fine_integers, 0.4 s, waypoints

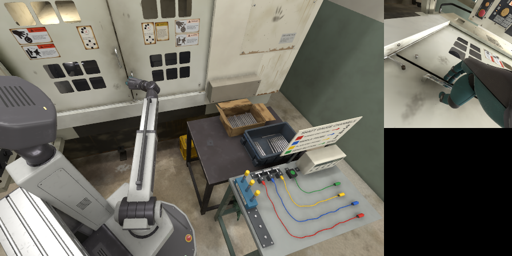R 580 634 277, 57 78 -26, -80 59 0, 32, tips 15 24 122, 23 71 123, 6 71 123, -8 32 78, -18 32 71. Base. Camera -13 -293 1020, 53 38 -76, 61 -79 3
58048,63355,27715,-8475,16775,6523,3232,1521,2382,12199,2350,7113,12300,635,7116,12299,-848,3184,7799,-1819,3206,7060,0,0,0

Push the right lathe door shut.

58057,63400,27648,-8473,16775,6526,2294,1521,2882,12200,2350,6596,12300,635,6597,12298,-844,3152,7684,-1761,3225,7103,-7,3,1
